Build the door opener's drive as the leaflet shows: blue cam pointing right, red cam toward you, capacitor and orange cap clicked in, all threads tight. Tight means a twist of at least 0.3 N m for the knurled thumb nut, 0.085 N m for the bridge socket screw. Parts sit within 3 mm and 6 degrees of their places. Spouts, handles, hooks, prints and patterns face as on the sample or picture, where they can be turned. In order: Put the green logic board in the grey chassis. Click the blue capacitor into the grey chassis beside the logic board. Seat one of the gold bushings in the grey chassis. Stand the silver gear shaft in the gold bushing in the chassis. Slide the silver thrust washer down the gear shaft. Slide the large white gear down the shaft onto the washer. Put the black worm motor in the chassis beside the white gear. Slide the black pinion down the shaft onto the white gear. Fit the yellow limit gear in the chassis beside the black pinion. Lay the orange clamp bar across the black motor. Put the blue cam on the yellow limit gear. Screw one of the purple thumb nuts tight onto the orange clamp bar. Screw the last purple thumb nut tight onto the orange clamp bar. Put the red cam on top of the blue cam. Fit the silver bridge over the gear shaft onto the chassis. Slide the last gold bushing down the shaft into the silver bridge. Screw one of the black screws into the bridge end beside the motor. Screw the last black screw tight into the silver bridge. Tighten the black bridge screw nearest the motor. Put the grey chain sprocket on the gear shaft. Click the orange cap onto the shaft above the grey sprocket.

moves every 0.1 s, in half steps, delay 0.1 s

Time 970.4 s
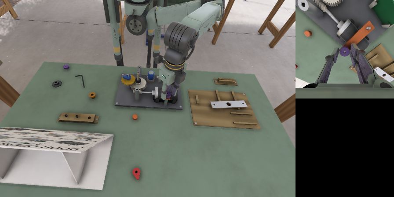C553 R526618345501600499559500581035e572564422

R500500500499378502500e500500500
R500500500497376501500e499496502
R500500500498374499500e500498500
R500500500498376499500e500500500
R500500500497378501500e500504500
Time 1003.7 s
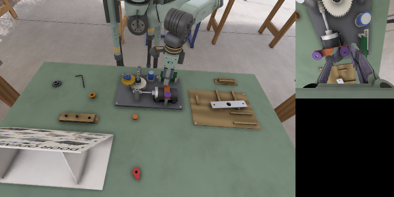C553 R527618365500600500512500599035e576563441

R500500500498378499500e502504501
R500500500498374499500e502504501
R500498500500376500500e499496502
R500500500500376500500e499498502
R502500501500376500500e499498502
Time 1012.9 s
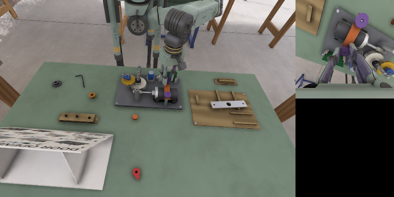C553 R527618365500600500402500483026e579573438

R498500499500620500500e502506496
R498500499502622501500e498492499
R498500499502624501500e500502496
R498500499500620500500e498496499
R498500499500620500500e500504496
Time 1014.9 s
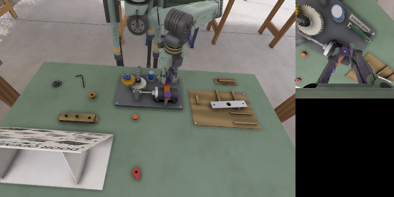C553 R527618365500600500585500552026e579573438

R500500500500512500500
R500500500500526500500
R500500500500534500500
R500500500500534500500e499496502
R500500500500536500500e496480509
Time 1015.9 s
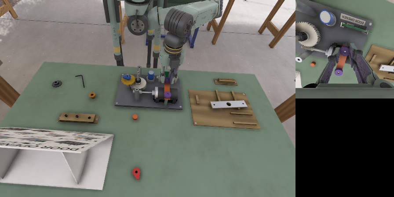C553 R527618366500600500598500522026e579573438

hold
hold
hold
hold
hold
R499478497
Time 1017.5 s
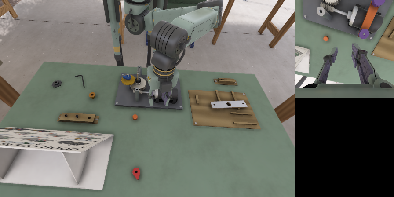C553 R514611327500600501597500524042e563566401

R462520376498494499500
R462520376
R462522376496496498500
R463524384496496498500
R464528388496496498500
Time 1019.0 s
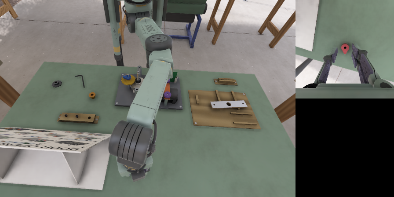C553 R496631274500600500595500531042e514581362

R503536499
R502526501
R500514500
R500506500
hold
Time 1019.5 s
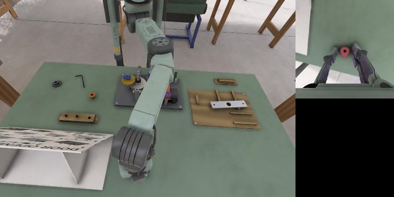C553 R496638274500600500595500530042e516584362

R500500500500500500473
hold
hold
hold
hold
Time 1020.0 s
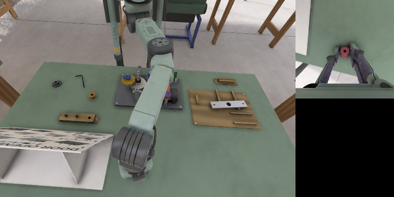C553 R496638274500600500595500530024e516584362

hold
hold
hold
hold
hold
R499478508500488500500
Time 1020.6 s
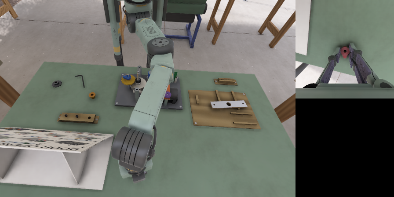C553 R496638274500600500595500530023e516584362

R497458518500472500500
R493448543500452500500
R490458567500438500500
R489464584502428501500
R487468590501426503500
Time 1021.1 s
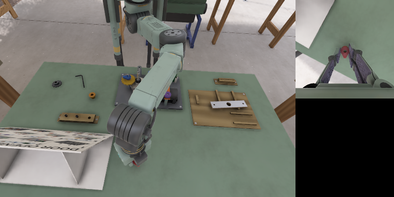C553 R495628284501600499578500562023e526578367

R486472592501426503500e568460551
R487474590502428501500e555458550
R488474588504426502500e545458549
R485474589504426502500
R485474591502426501500e539474546
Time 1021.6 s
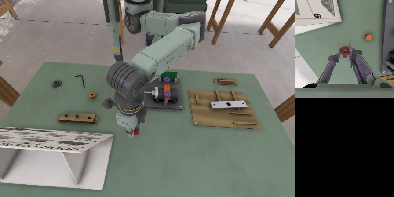C553 R492620310500600499517501599023e545565383

R485474589502428501500e537486541
R487474590502426501500e540496540
R487474590502424501500e536496538
R485474589502426501500e531488541
R485474589502426501500e528494537
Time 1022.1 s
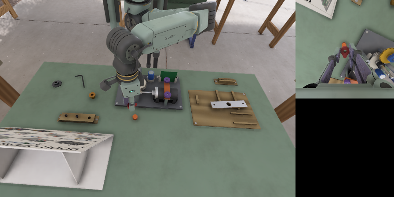C553 R488614333500600499454501589023e555562393

R486474587502426501500e525486540
R485476589502426501500e523488540
R485474589502428501500e519486538
R486476587502428501500e519496532
R487482590502426501500e519496534
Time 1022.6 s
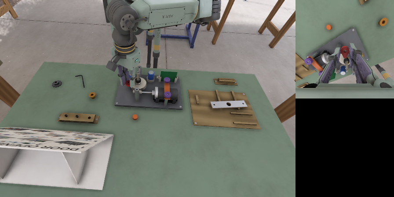C553 R485607356500600499409501543023e561559403

R487494585502430501500e518500529
R491512559502448501500e516516513
R493526532502466501500e512520503
R496522509
hold
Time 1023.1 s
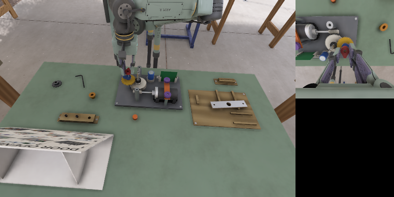C553 R483610369500600500400500504023e564561407

R500500500
hold
hold
R500500500500498500500
hold
R500500500501498503500
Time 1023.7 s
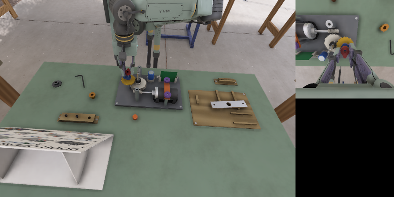C553 R483610369500600500400500503023e564561407

R500504500
R500508500
R500512500
R500512500
R500512500
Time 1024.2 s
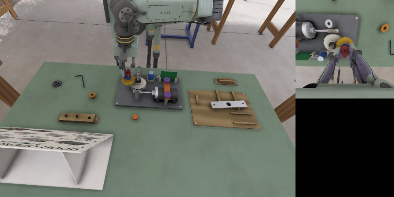C553 R483612369499600501400499503023e565563407

R500512500
R500512500
R500512500
R500510500
hold
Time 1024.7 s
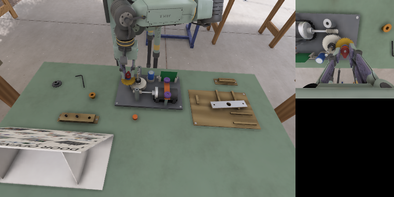C553 R483615369499600501400499503023e565564407

hold
R500502500500500500512
hold
hold
hold
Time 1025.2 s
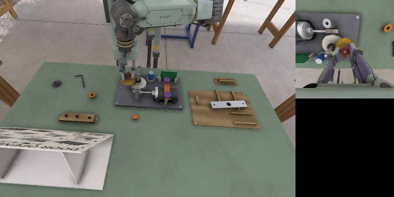C553 R483616369499600501400499503033e565564407

hold
hold
R500476500500504500500
R503450499500510500500
R517422496500522500500
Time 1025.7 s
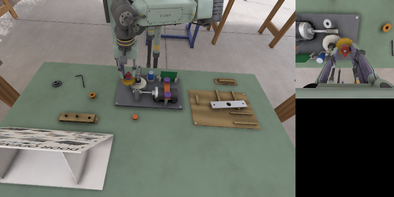C553 R484611369499600500400499506036e565562407

R540412492502530501516
R579434487502536501500
R611472483500540500500e539530557
R629506481500540500500e540516583
R633522481501540498500e533502593
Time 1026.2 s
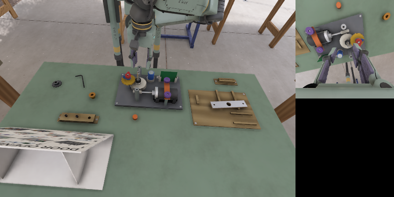C553 R505599365498600501407498537052e572566419

R629530479499540497500e524500585
R635532477499540497500e518502577
R634532479498540499500e516512562
R631530480498540499500e512512550
R632532478498542499500e508512538
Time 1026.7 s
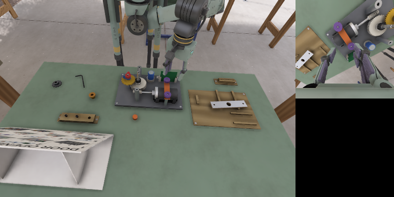C553 R538606359499600501426498567052e577568437

R632530478499540497500e504504528
R632530478499540497500e506514517
R634530479499540497500e507520505
R629532479498540499500e503508499
R632532478498542499500e501506492
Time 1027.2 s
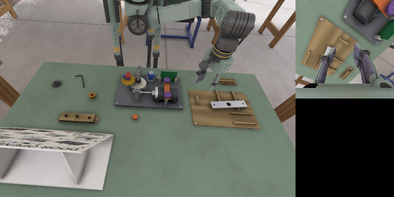C553 R572614353499600501454498589052e578571441

R635532477499542497500
R630534477499540497500
R620540480499538497500
R602546483499534497500
R563546489499524497500
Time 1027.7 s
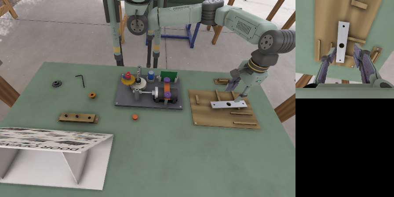C553 R603623348499600501487499599052e579578433

R529542492499514497500
R509526495
hold
hold
R498500499
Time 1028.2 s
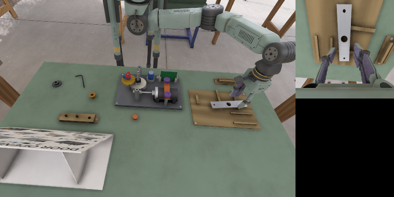C553 R607629347500600501493499600052e579581432

R500502500
R501514498
R501526498
R501530498
R501522498
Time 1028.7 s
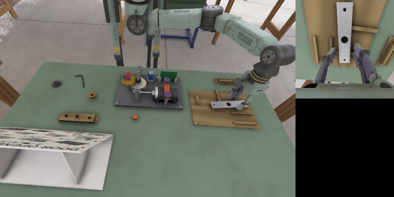C553 R607632347500600500493500600052e580582432

R500512500
hold
hold
R500500500500500500473
hold
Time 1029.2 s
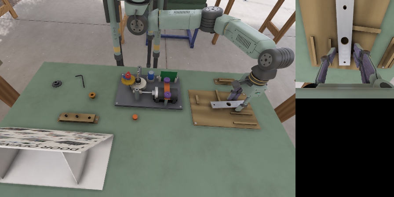C553 R607635347500600500493500600051e580583432

hold
hold
hold
hold
hold
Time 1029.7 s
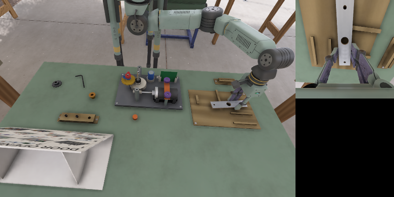C553 R607635347500600500493500600036e580583432

hold
hold
hold
R498476499500506500500
R494450500500514500500
R473422502500526500500
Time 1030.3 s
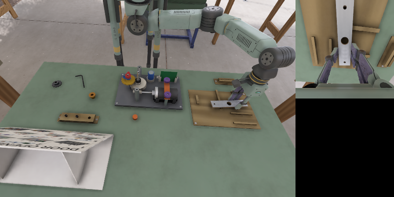C553 R607630347500600500497500600036e580581432

R448412507500538500500
R414422510499546502500
R389444513499550502500
R374466513502552501500
R367472513502552501500e494472519
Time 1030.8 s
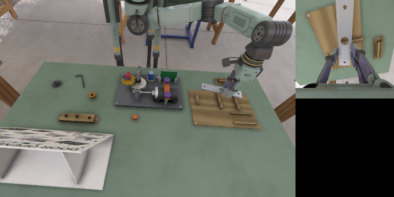C553 R588614349501600499532500595036e579574436

R367476515501552503500e490462515
R368476515501552503500e491468507
R368478515501552503500e494484493
R365478512501552503500e495488481
R369478514501550503500
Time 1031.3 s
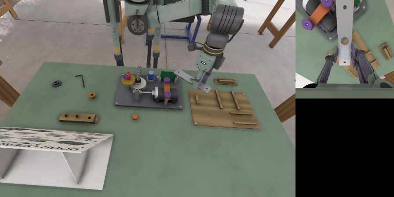C553 R551608354501600499574499567036e577566438

R367476513501550503500
R369478514501550503500
R367478513501552503500
R367476513502552501500e476480436
R367478513502550501500e469476429
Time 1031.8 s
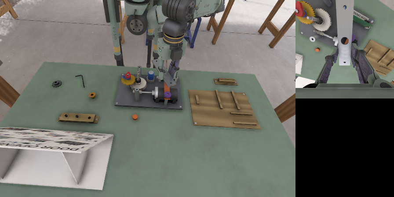C553 R520603358501600499595499532036e574564429

R379488511501546503500e469488427
R392500510499542502500e473508422
R426518507499530502500
R466530503501516503500
R491522501501506503500
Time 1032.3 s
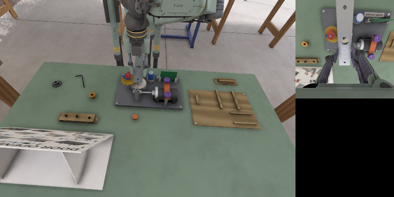C553 R494604361501600499600499497036e567563411

hold
hold
hold
R502510501500502500500
R501522503
R501534503
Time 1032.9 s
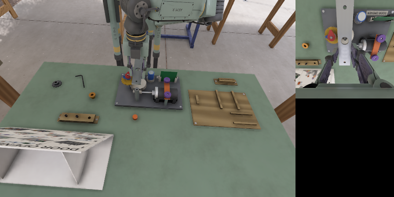C553 R494606361500600499600500495036e568565410

R500538500
R500536500
R500528500
R500516500
hold
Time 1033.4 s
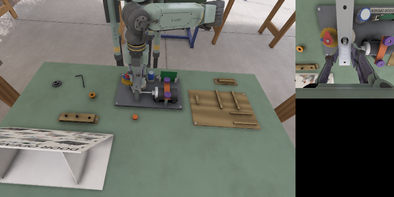C553 R494615361500600499600500495036e569569410

hold
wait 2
R502500501503500499500
R502502501
R500504500502500501500
hold
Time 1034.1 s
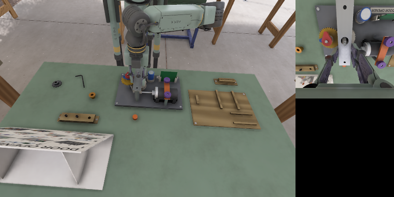C553 R494616361501600500600499495036e569569410

hold
R500502500500500500510
hold
hold
hold
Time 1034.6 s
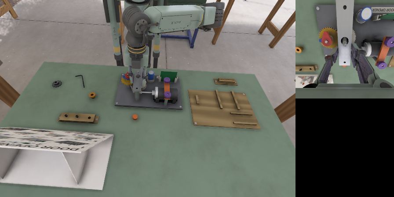C553 R494616361500600500600500495042e569570410

hold
hold
R500476500500494500500
R496450500500484500500
R479422498500466500500e472436499
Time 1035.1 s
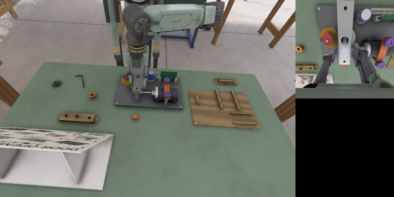C553 R494611361500600500600500500046e568567410

R455420495500450500500e457426484
R420458489500440500500e446456446
R389508485500434500500e438494408
R377546484500434500500e431524390
R377560484500434500500e425524398
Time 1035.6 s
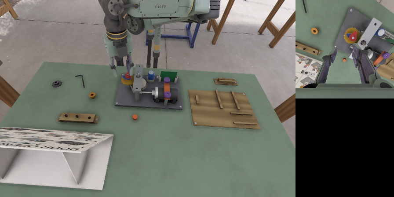C553 R473605358501600500587499550046e554559394

R382562487500434500500e420530405
R381566486499434502500e414520415
R393568487497440501500e421534424
R411568490497446501500e431534442
R444562494499460502500
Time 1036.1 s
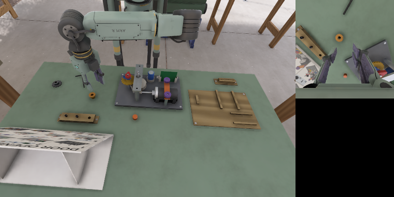C553 R445622356501600501548499588046e532566374

R476550496499478502500
R494528500499490502500
hold
R500502500
hold
R501502498
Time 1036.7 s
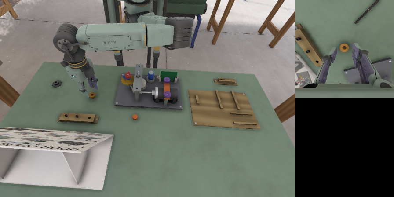C553 R441629355500600501538499592046e530568372

R501514498497500501500
R501526498
R500528500
R501522498
R500512500
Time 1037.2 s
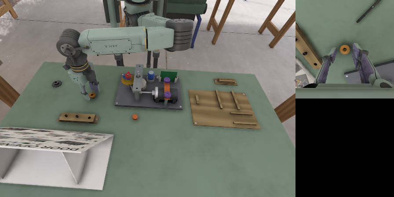C553 R441634355500600500538500592046e531570371

hold
hold
R500500500500502500473
hold
R500500500500500500500
hold
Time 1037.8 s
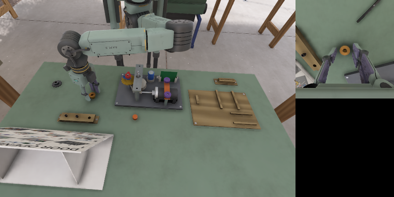C553 R441634355500600500539500592046e531571371

hold
hold
hold
hold
hold
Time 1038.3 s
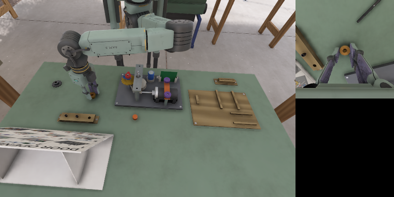C553 R441634355500600500539500592029e531571371

hold
hold
hold
R504480502
R514458503500498500500
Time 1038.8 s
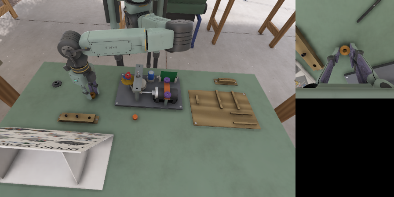C553 R442633355500600500539500592028e531570372

R539440510500494500500
R569432517500492500500
R590430524500490500500
R600430526501490498500
R606432526501490498500
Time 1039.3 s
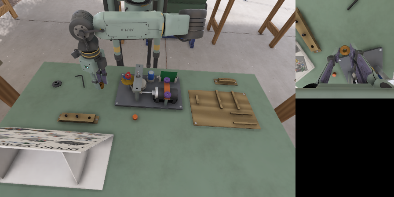C553 R459616359499600499532501595028e546564384

R607432529503490499500
R609434529503490499500
R605438528501490498500
R600448526501490498500
R590464522503492499500
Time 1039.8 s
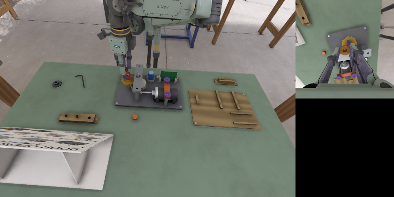C553 R486600366499600499524501597028e564563406

R561494514
R532518507501498498500
R508520501501498498500
hold
R500500500
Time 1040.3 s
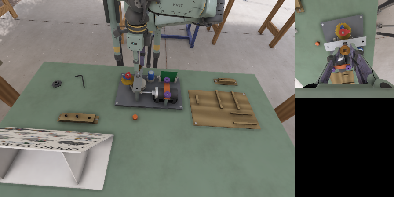C553 R495601368500600500521500598028e569566412

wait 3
R502502501502500501500
R502506501
R500510500
R500512500
R500512500
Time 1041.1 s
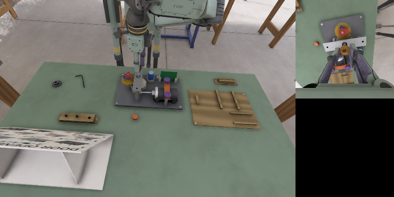C553 R495603368500600501521499598028e569567412

R500512500
R500512500
R500512500
R500510500
R500510500
